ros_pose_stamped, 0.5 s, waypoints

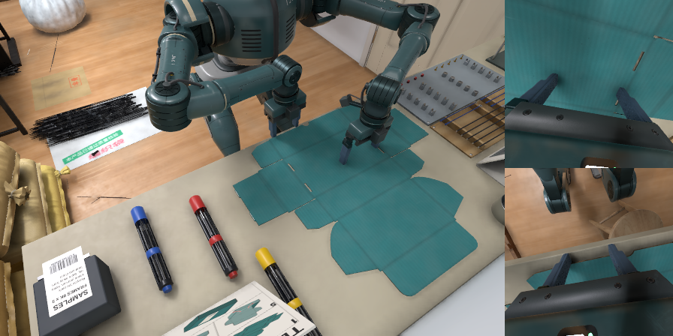R 304 -53 19, -2 7 -100, -3 100 7, 70. L 486 82 15, 1 0 -100, 0 100 0, 110. Base. Camera 819 -449 666, -53 29 -80, 50 87 -1
right_pose: {position: {x: 0.3038, y: -0.0532, z: 0.0194}, orientation: {x: 0.017, y: -0.999, z: -0.037, w: 0.009}}
right_gripper: {position: 0.0700}
left_pose: {position: {x: 0.4859, y: 0.0817, z: 0.0150}, orientation: {x: -0.001, y: 1.000, z: 0.001, w: 0.005}}
left_gripper: {position: 0.1096}
base: {forward: 0.0000, left: 0.0000, turn_left: 0.000}

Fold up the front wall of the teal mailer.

right_pose: {position: {x: 0.3394, y: -0.0550, z: 0.0658}, orientation: {x: 0.021, y: -1.000, z: 0.001, w: 0.003}}
right_gripper: {position: 0.0502}
left_pose: {position: {x: 0.4793, y: 0.0834, z: -0.0051}, orientation: {x: 0.012, y: 1.000, z: 0.014, w: -0.008}}
left_gripper: {position: 0.1100}
base: {forward: 0.0000, left: -0.0001, turn_left: 0.000}
